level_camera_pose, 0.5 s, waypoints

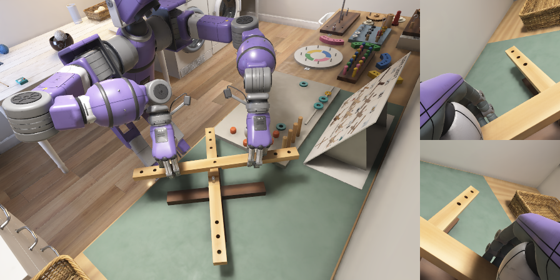R -165 587 497, 0 100 0, 7 0 -100, 28, tips 15 26 124, 24 69 125, 7 69 125, -10 43 56. L 61 587 516, -11 99 0, -7 -1 100, 28, tips 15 -26 124, 23 -69 125, 6 -69 125, -11 -43 56. Base. Camera 736, -7 70 71, 99 10 0
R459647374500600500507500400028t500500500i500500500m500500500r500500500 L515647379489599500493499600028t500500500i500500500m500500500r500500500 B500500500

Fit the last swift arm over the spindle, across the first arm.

R457647371501600499507499400013t503530489i498484495m499484494r500499500 L513647374490599499493500600013t502472490i498515496m499515495
